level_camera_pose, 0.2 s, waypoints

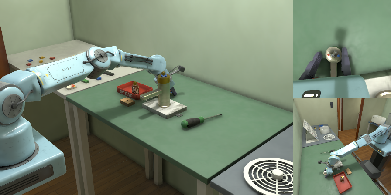R 103 665 1496, 43 85 31, 57 1 -82, 54. Base. Camera 680, -2 42 91, 100 4 0
R526666624543585531557501418054 B500500500

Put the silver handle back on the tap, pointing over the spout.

R526666624543585531557501418015
